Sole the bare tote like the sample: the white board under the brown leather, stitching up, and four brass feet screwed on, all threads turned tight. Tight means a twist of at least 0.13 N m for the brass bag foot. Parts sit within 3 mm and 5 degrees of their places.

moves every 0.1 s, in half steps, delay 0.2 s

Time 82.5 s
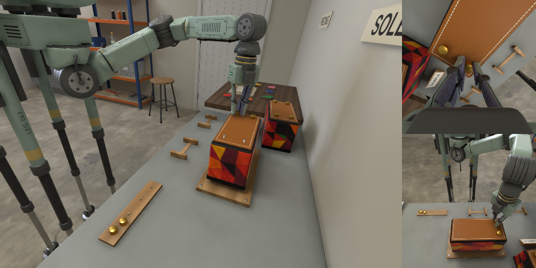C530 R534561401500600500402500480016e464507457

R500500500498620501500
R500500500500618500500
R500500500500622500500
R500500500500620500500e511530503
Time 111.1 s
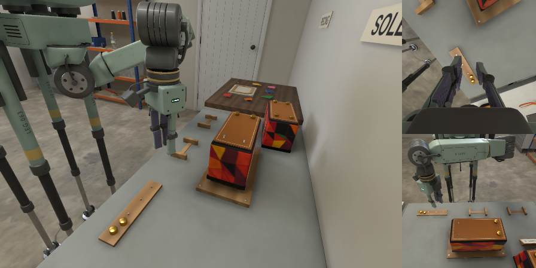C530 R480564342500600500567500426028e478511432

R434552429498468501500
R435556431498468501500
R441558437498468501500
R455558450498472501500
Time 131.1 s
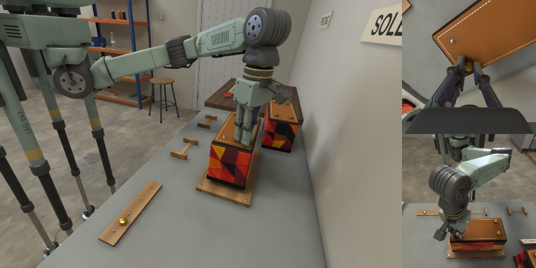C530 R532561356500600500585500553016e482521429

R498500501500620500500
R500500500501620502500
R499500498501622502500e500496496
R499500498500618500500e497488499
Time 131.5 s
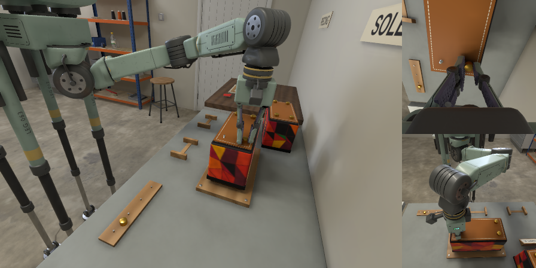C530 R532561356500600500590500456016e482521429

R498500501500622500500
R498500501500624500500
R497500499500622500500e500500500
R497500499500618500500e495488503
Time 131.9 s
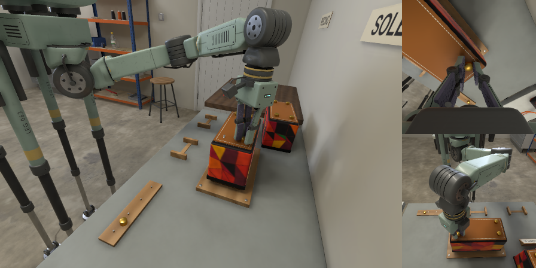C530 R532561356500600500533500405016e482520429

R498500501500614500500
R498500501500600500510
R500500500500536500508
R500500500500464500500
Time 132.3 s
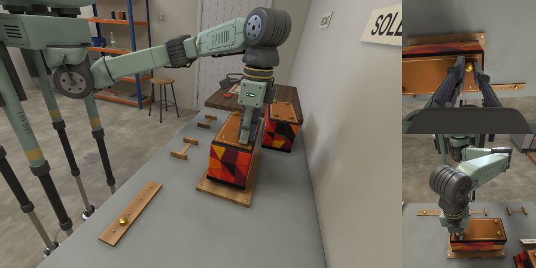C530 R532561356500600499443499418017e482521429

R500500500500414500500
R500500500500390500500
R502500499500382500500
R502500499501382502500
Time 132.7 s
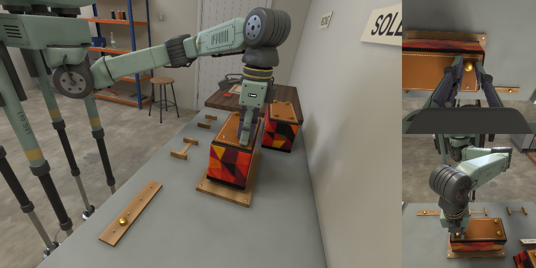C530 R532561356500600500479500402024e482520429

R500500500500380500500
R500500500500378500500
R501500502500378500500
R501500502500380500500
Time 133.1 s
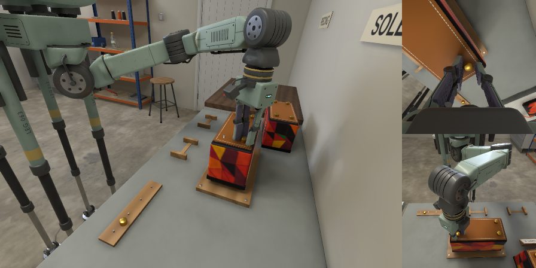C530 R532561356500600500562500422024e481516429

R500500500500378500500
R500498500500378500500e489472497
R500500500500380500500
R499500503500378500500e498496504
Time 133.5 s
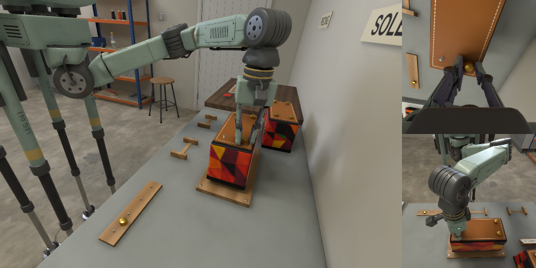C530 R532561356500600500600500499024e479512429

R498500501500378500500
R500500500500378500500e501504502
R500498500500380500500e501506502
R500500500500380500500
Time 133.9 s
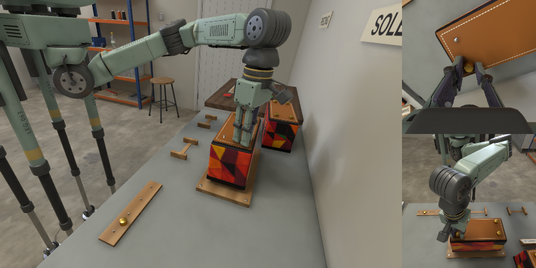C530 R532561356500600500553500585024e478510428

R500500500500380500500e498498501
R500500500500378500500e501502502
R498502501500380500500
R500500500500378500500e501504502
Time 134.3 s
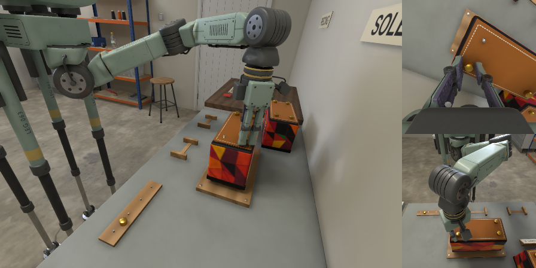C530 R532561356500600500479500598024e478509428

R500498500500380500500
R500502500500380500500
R499500498500384500500
R499500498500396500500e494484494
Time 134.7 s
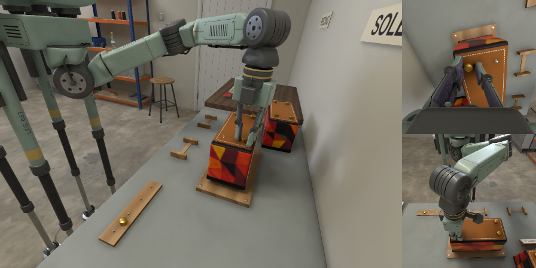C530 R532561356500600500406500533024e478508429

R500498500500436500500
R500500500500476500500
hold
R500500500
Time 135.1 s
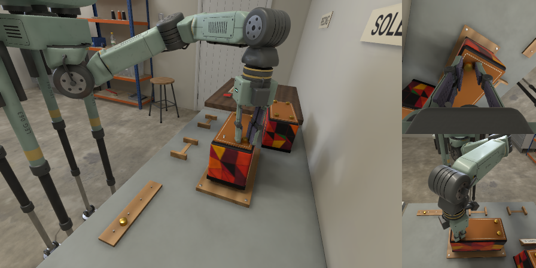C530 R531561356500600500401500484024e477506428

R500500500500506500488
R501500502500530500500
R501500502500558500500
R500500500501588502500
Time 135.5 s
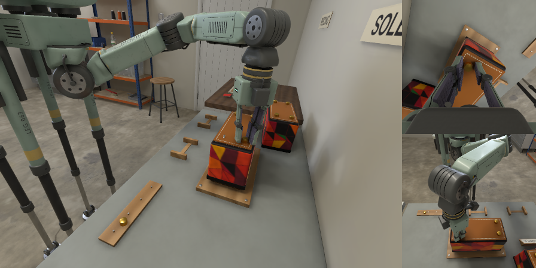C530 R531561356500600500401500488021e477506428

R500500500500610500500
R500500500500620500500
R500500500500622500495
R500500500500622500500
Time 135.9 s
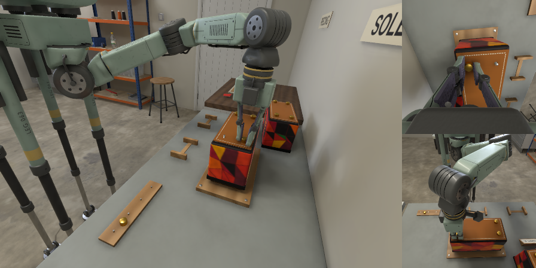C530 R532561356500600500415500553016e478509428

R500500500500622500500
R500500500500620500500
R500500500500620500500
R500500500500622500500
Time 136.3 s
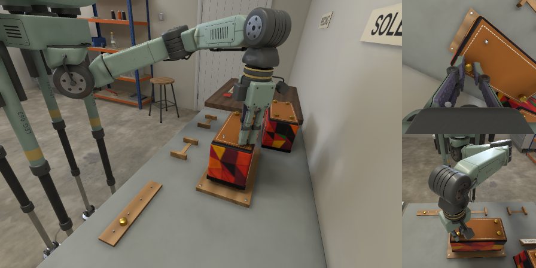C530 R532561356500600500489500599016e480514429

R500500500500618500500
R500500500500622500500
R500500500501620502500
R499500498501622502500
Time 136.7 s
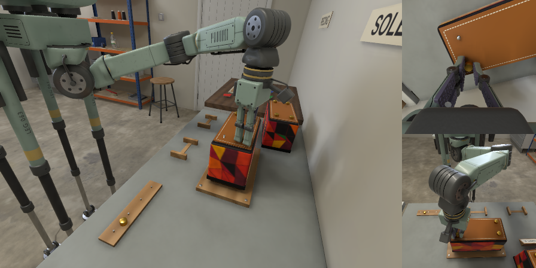C530 R532561356501600500578499563016e481518429

R499500498500620500500
R497500499498620501500e501502502
R498500501500620500500
R498502501500620500500
